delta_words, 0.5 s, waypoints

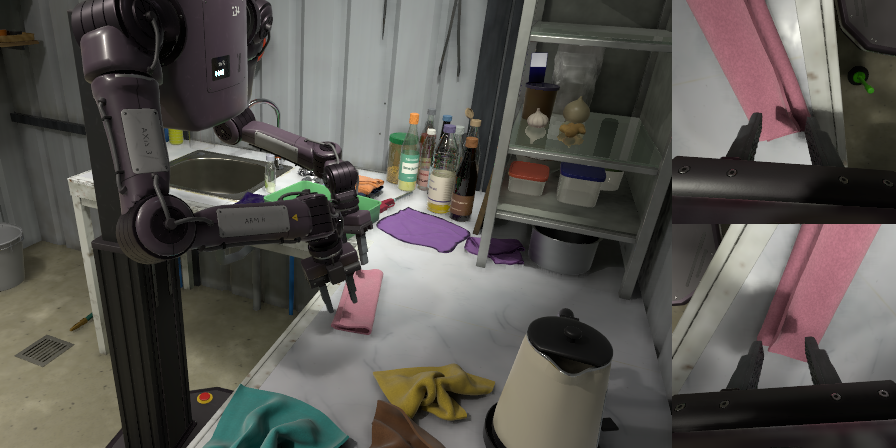R 41 615 941, 28 96 7, 91 -28 31, 44. L 77 616 1137, 23 96 -17, -73 28 62, 46. Camera 676, 2 42 91, 100 -5 0

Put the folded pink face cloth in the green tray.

R right 8 up 1 near 12 tipnear 1 ccw 34 tipleft 2 L right 13 up 1 away 12 tipaway 2 cw 34 tipleft 1
